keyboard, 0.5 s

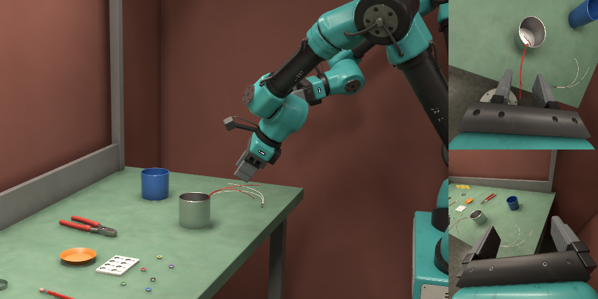R 193 376 2177, -95 28 -11, -12 -2 99, 94. L 57 489 1759, -50 83 24, 11 -22 97, 40. Camera 650, 0 24 97, 100 -2 0

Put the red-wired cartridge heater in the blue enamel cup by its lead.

L> a22 f39 w7 k1 e1
